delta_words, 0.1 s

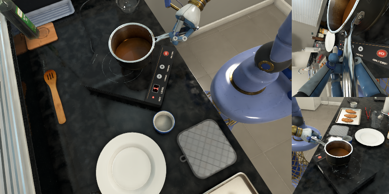R 70 498 398, -53 52 -67, 43 85 31, 32, tips 0 32 104, -13 -6 124, 14 -22 108. Camera 1596, -5 93 36, 100 6 0

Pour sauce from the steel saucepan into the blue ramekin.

R up 2 tipleft 2 close 15t500477526i528521401m460521414
